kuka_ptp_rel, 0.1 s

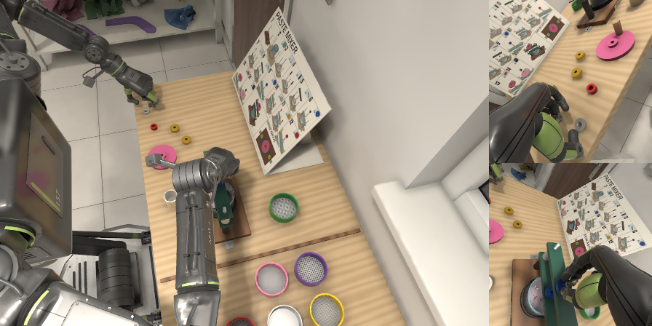R joints 83 37 -84 119 66 -60 31, 422 -10 162, 3 3 -100, 59 81 4, 6, tips 15 36 124, 23 57 125, 6 58 125, -10 40 66, -21 39 60. L joints 66 111 -106 128 91 -17 -26, 262 389 30, 3 -2 -100, -87 50 -3, 20, tips 16 -23 106, 17 -71 108, 6 -44 74, -10 -40 66, -21 -39 59. Torso joints 384. Base. Camera 366 -435 916, 15 51 -85, 97 -26 2

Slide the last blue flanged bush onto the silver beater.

R: PTP_REL {A1 -0.30, A2 0.08, A3 -0.15, A4 -0.04, A5 -0.33, A6 0.21, A7 -0.06}
R: GRIP(9.5)
L: PTP_REL {A1 0.02, A2 -0.03, A3 -0.01, A4 -0.06, A5 0.13, A6 -0.02, A7 -0.12}
L: GRIP(20.1)
